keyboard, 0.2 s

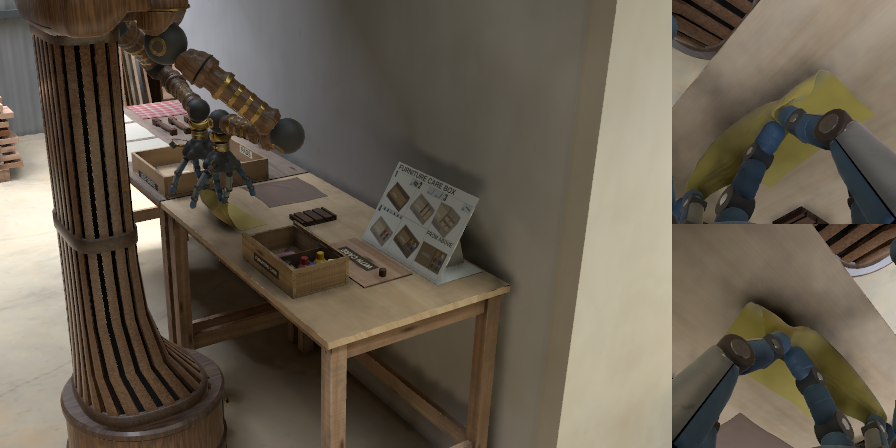R -390 1068 2772, 0 100 0, -55 0 84, 0, tips 0 -6 179, 116 0 177, 0 14 179, -116 0 177. L -484 1068 2918, 0 100 0, -55 0 84, 0, tips 0 7 180, 116 0 177, 0 -13 179, -115 0 177. Base. Camera 2045, 0 39 92, 100 -1 0

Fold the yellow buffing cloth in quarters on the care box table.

R> d3 f4 w3 L> d3 f5 w3 x1
